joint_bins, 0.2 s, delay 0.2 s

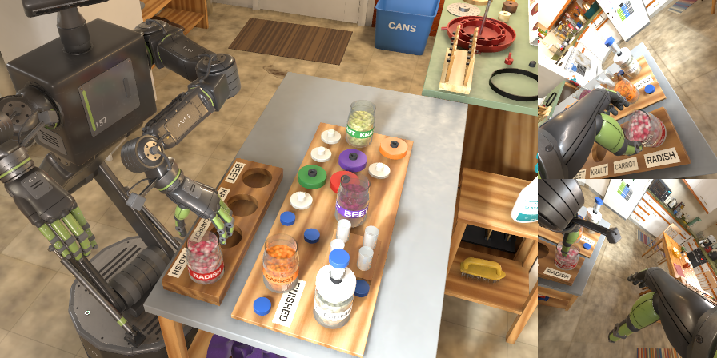R joints 53 83 -11 128 87 -98 39, 359 -353 280, 0 0 -100, 100 0 0, 96, tips 15 -12 123, 21 106 124, 4 106 125, -13 107 122, -28 104 102. L joints 99 -14 -93 72 64 -100 107, 486 -142 156, 0 0 -100, -91 -41 0, 74, tips 15 -4 124, 21 -92 126, 4 -93 126, -13 -88 122, -28 -89 109. Torso joints 377. Base. Camera 1018 -668 991, -42 61 -68, 83 56 0

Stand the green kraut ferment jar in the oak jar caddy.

128 128 128 128 128 128 128 255 128 128 128 128 128 128 128 128 128 128 128 128 128 128 128 129 157 129 159 128 127 128 236 128 126 128 128 128 128 128 130 128 128 128 128 128 127 128 128 128 128 128
